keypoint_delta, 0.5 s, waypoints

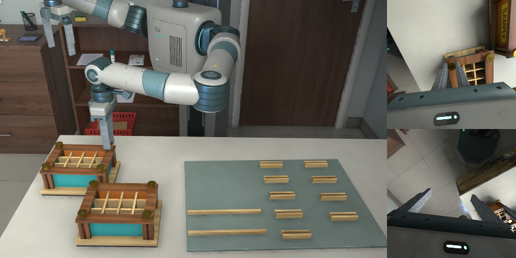R -510 491 1390, 0 100 0, 77 0 -63, 128. L -276 692 1027, -1 100 0, -10 -1 -100, 24. Base. Camera 801, 1 52 85, 100 -1 0

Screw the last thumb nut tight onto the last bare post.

R500500500500500500500500500 L500500500499500490502500510 B500500500
